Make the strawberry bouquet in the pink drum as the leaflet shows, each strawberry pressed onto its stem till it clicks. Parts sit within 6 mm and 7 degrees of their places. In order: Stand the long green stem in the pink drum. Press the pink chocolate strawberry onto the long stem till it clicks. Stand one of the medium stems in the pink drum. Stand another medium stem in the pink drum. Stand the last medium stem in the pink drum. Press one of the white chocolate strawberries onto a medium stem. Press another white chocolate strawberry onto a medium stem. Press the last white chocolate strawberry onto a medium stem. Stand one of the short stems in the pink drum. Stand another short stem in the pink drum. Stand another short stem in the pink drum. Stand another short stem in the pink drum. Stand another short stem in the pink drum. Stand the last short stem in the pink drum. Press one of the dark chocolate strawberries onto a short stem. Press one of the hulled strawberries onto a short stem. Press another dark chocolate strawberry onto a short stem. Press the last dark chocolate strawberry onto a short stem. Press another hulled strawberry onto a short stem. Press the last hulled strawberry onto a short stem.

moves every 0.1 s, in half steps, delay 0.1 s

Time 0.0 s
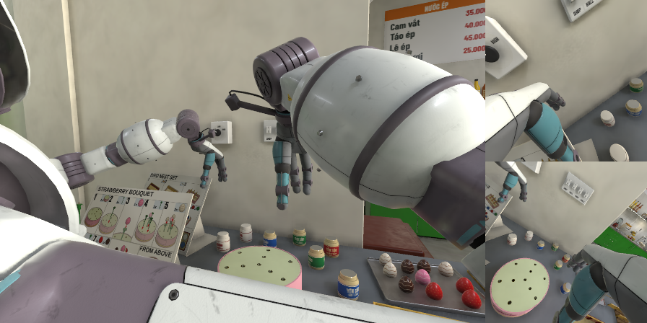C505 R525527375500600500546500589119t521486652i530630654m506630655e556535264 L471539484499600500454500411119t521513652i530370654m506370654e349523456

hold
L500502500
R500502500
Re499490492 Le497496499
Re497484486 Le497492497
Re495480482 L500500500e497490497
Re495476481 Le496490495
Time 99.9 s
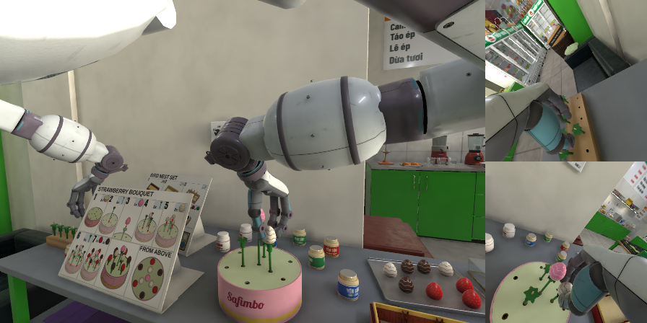C505 R517555391500600500579500561020t521536652i534576654m509579653e587481310 L338570487498599483599500487031t521468653i534416655m509416655e318465401

R502500501500500500500e501502498
R502498499
hold
hold
hold
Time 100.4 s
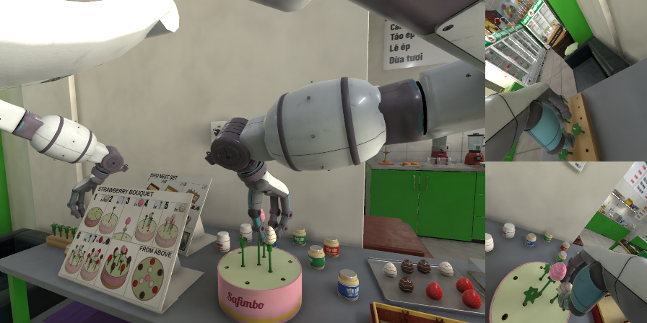C505 R517555391500600500579500561021t522536652i534576654m509579654e587481310 L338570487498599483599500487031t521468653i534416655m509416655e318466401

hold
R499502498t501509498i499496499m500496499
Rt500501500i500499500m500499500
R500502500t500499500i500501500m500501500
hold
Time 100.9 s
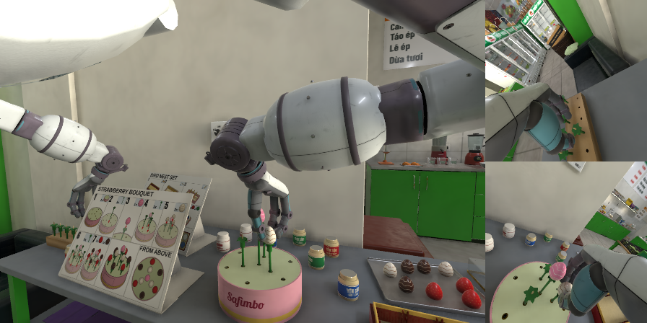C505 R517555391500600500579500561022t521535653i534577654m509579654e587481309 L338570487498599483599500487031t521468653i534416655m509416655e318465401

R500504500t500500499i500501500m500501500
R500502500t500499500i500501500m500501500
R500492500t500496500i500504500m500505500
R500480500t500491500i500512500m500510500
R500466500t500491500i500512500m500510500 L500500500
R504460501t500495500i500508500m500506500
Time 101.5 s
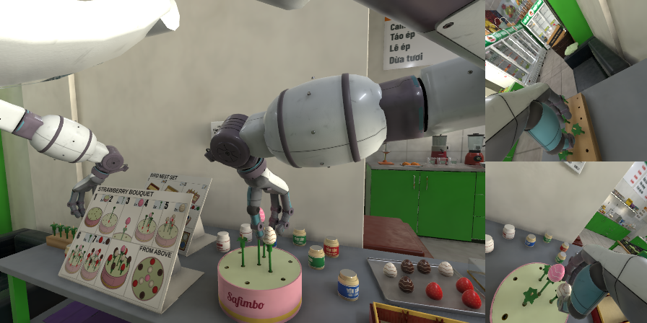C505 R517552391500600500579500562041t521527652i534588654m509589654e587480309 L338569487498599483599500487031t521468653i534416655m509416655e318465401

R527458507500496500500t500499501m500502501
R553462512500492500500m500500501
R583480520500488500500e527472436
R601498525500486500500e528478425
R610514527500484500500e526490424
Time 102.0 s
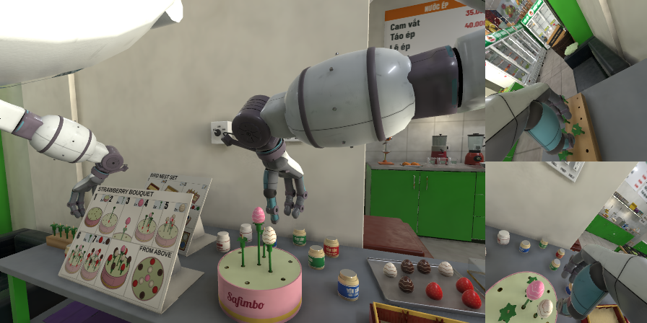C505 R529545394500600500575500567045t521525653i534590654m509591655e591474301 L338570487498599483599499487031t521468653i534416655m509416655e318465401

R612522526502484499500e521498427
R609528525502484499500e517502435
R608526527502482499500e512500442
R607528525502482499500e509502452
R609530525502484499500e507504460
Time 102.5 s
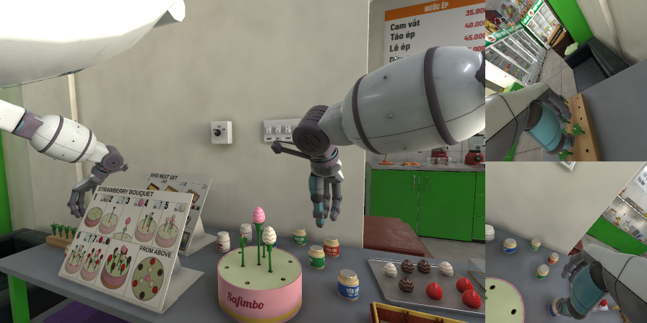C505 R557551401500600499563501577044t521525653i534590654m509591655e596473284 L338569487498599483599500487031t521468653i534416655m509416655e318465401

R609532525502484499500e505504467
R607532525502484499500e504506476
R607532525502484499500e502506485
R605540524502484499500e501508496
R601546525504484499500e499510504
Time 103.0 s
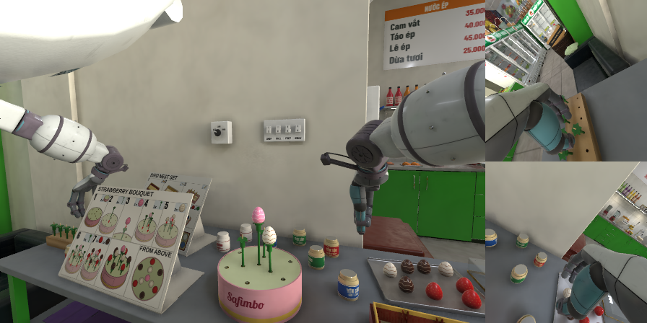C505 R585559407500600499551501586044t521525653i534590654m509591655e598474278 L338570487498599483599500487031t521468653i534416655m509416655e318465401

R596552524504484499500
R583564520502484499500
R567570516502486499500
R543568511502490499500
R521556507
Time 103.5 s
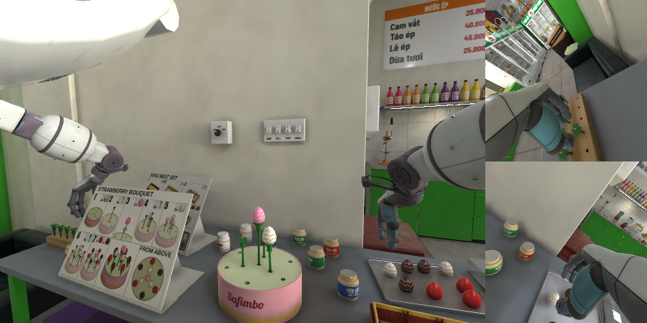C505 R607574412499600500539501592044t521525653i534590654m509591655e597478281 L338570487498599483599500487031t521468653i534416655m509416655e318466401

R507532502
R500512500
hold
hold
hold
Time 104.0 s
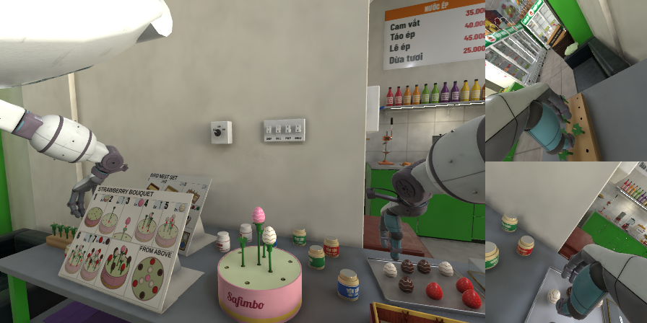C505 R609579413500600500538500593044t521525653i534590654m509591655e596482284 L338570487498599483599500487031t521468653i534416655m509416655e318465401

hold
R498518499
R496534499e496508509
R494550500
R496552501
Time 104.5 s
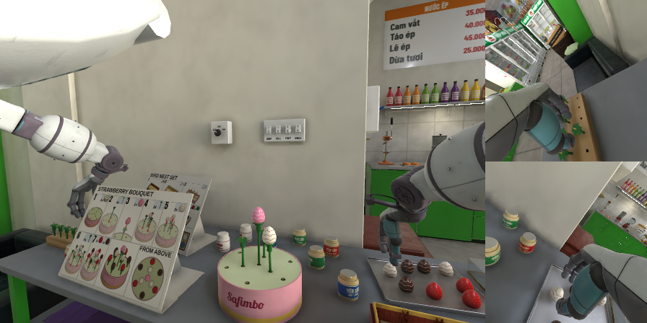C505 R608585413500600500538500593044t521525653i534590654m509591655e595484285 L338570487498599483599500487031t521468653i534416655m509416655e318465401

R498550499
R500536500t500502500i500499500m500498500
R500520500t500506500i500496500m500494500
R499512498
Rt500505500i500496500m500494500
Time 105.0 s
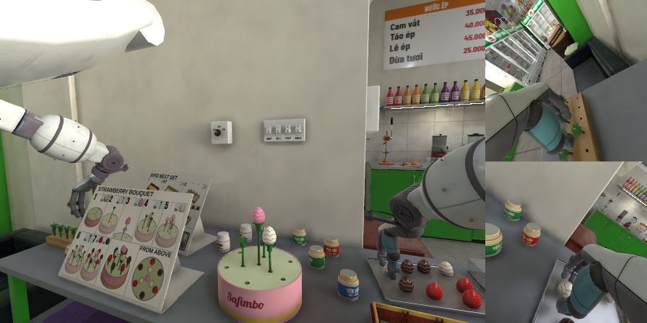C505 R608594413500600500538500593038t521529653i534588654m509587655e594488287 L338570487498599483599500487031t521468653i534416655m509416655e318465401

Rt500504500i500496500m500494500
Rt500504500i500496500m500494500
Rt500504500i500496501m500494500
Rt500500499i500496501m500499500
Rt500499500i500495500m500500499
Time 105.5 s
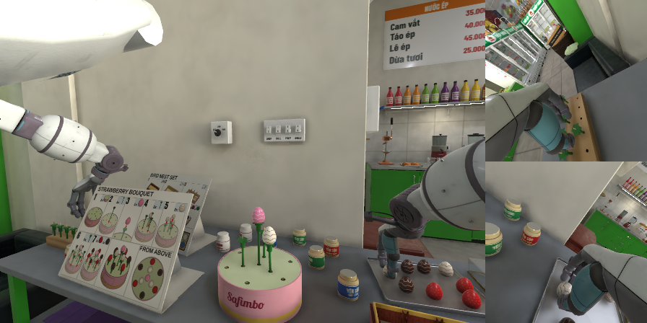C505 R608594413500600500538500593027t522533654i534582655m509580655e594488287 L338570487498599483599500487031t521468653i534416655m509416655e318466401

Ri500493499
Ri500493499
Ri500497500
Rt501507499i499499500m500498500
R500498500t501511498i499498499m500496499
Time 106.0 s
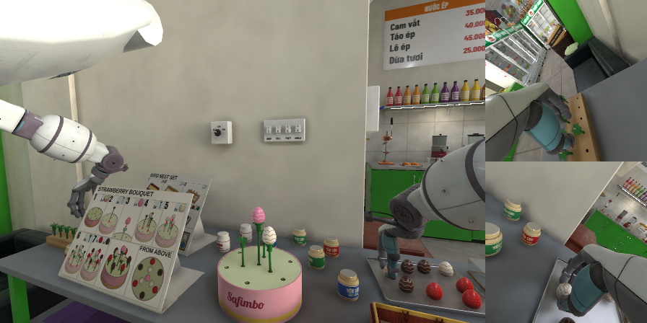C505 R608594413500600500538500593026t521531654i534576655m509580654e594488287 L338570487498599483599500487031t521468653i534416655m509416655e318466401

R500488500t501512497i499497498
R498474501500498500500t501511497i499495498m500496498
R484454501500492500500i499494498m500495498e507472490
R464440498500484500500t501510498i499493498m500494498
R438434495500474500500t501511497
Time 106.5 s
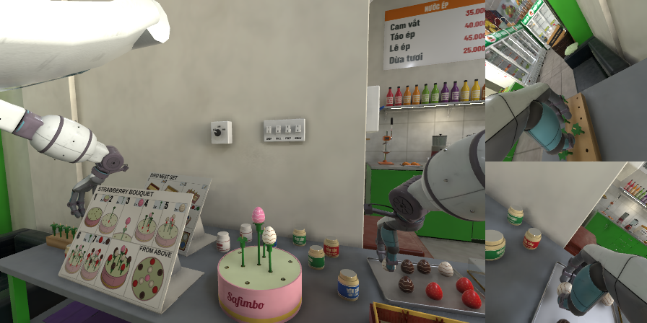C505 R606587413500600500534500594022t522535653i534577654m509579654e595485286 L338570487498599483599500487031t521468653i534416655m509416655e318466401

R419438494500466500500t501513497i499492498m499494498
R405444494498464501500t501515496m499493498
R400450493498462501500t501515496i498492498e504474493
R398454494498462501500t501516496i498491497e503476495
R396458495501462502500e501480502
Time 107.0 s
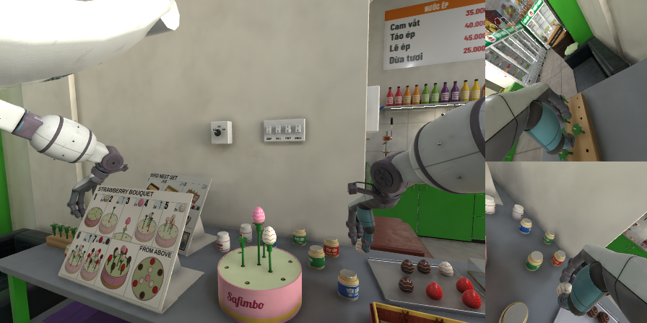C505 R583572411501600500504500600021t521536653i534576655m509578654e597478281 L338570487498599483599500487031t521468653i534416655m509416655e318466401

R394460493499462502500
R394460493499462502500
R394460493498462501500
R394462493498462501500e498486521
R394460495499462502500e495484526
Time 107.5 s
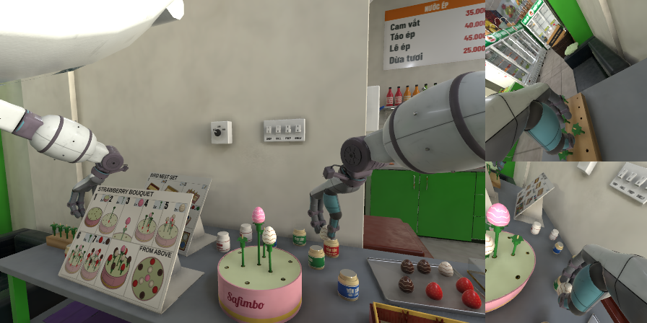C505 R553560409501600500467500594021t521536653i534576654m509578654e597473283 L338570487498599483599500487031t521468653i534416655m509416655e318465401

R394460493499462502500e494488531
R392460494501462502500e492492536
R394466493500462500500e491496540
R403468495500466500500e489494541
R413478494498470501500e487496541
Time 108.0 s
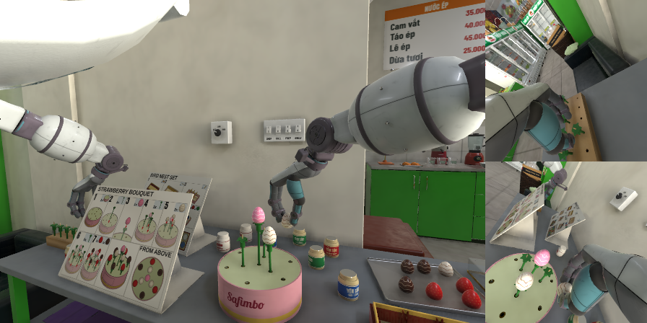C505 R528551408501600501440500580021t521536653i534576654m509578654e595471290 L338569487498599483599500487031t521468653i534416655m509416655e318466401

R432490495499478502500e489502534
R454500499499486502500t502513497i499493498e493504525
R479506498t502514496i499492498
R494500500t501510498i499494499m500495498
hold
